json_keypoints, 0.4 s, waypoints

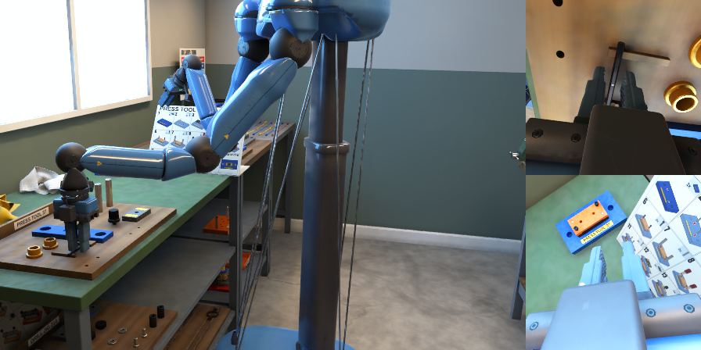R 366 -569 1149, 44 -55 -71, -78 -63 0, 23. L 636 278 886, 0 0 -100, 89 -46 0, 21. Base. Camera 487 1535 1376, -24 -94 -24, -97 24 2
{"right": {"points": [312.9, -502.9, 1234.0, 382.8, -555.6, 1149.2, 349.7, -582.3, 1149.2]}, "left": {"points": [636.1, 277.6, 1006.1, 654.2, 268.7, 886.0, 617.4, 287.6, 886.2]}, "base": [0.0, 0.0, 0.000]}

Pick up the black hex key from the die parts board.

{"left": {"points": [635.6, 277.3, 1006.2, 644.4, 273.2, 886.2, 626.3, 282.5, 886.2]}, "base": [0.1, 0.1, 0.000]}
